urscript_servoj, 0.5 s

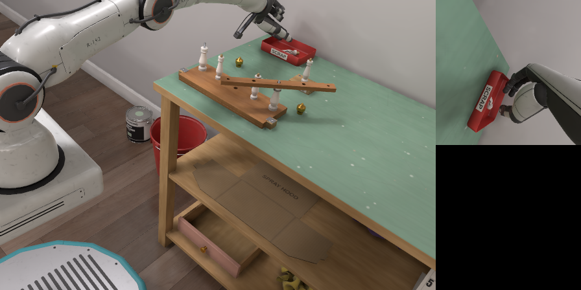R joints -7 71 33 2 21 -90, 1038 96 891, 69 -47 -55, 46 87 -17, 35, tips 21 38 177, 34 94 178, 9 95 178, -14 59 87, -31 56 80. Torso joints 476. Camera -98 -655 1462, 58 50 -64, 72 -69 11
servoj([-0.1299, 1.2431, 0.5801, 0.0273, 0.3667, -1.5709])
rq_move(189)
set_thumb([0.021, 0.038, 0.177])
set_index([0.034, 0.094, 0.178])
set_middle([0.009, 0.095, 0.178])
set_ring([-0.014, 0.059, 0.087])
set_little([-0.031, 0.056, 0.080])
set_torso([0.476])

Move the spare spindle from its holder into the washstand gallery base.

servoj([-0.0277, 1.0818, 0.6647, -0.0053, 0.6171, -1.2247])
rq_move(187)
set_thumb([0.022, 0.037, 0.176])
set_index([0.034, 0.095, 0.178])
set_ring([-0.014, 0.058, 0.092])
set_little([-0.030, 0.056, 0.084])
